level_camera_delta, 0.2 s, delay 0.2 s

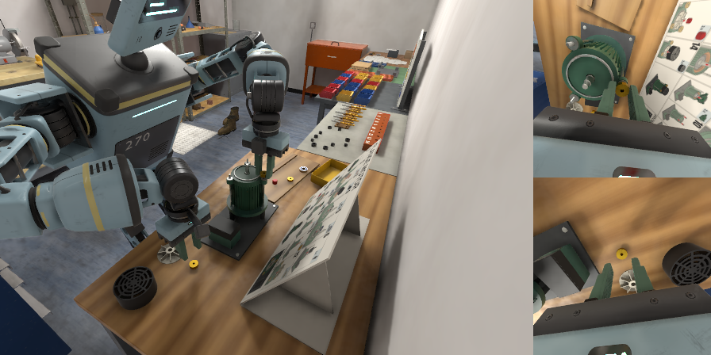R -166 510 405, 0 100 0, -58 0 -81, 32. L 8 396 579, -1 100 0, 88 0 -47, 22. Base. Camera 579, 2 58 81, 100 -4 0

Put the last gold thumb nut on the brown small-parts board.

R500482500500500499540 L500485501500500500494 B500500500
